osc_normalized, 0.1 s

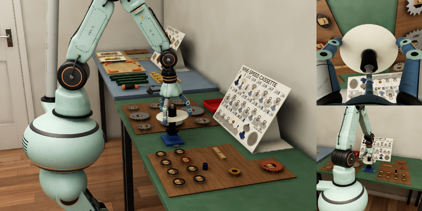R 354 -146 118, 6 -2 -100, 77 64 3, 131, tips 0 -74 147, 64 36 147, -64 36 147. Base. Camera -362 -1550 718, 40 86 -33, 91 -42 -1

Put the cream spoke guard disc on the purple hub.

[-0.003, 0.002, -0.002, 0.014, 0.041, 0.000, -0.64, 0.000, 0.000, 0.000, 0.000, 0.000, 0.000, 0.000, 0.000, 0.000, 0.000, 0.000, 0.000]
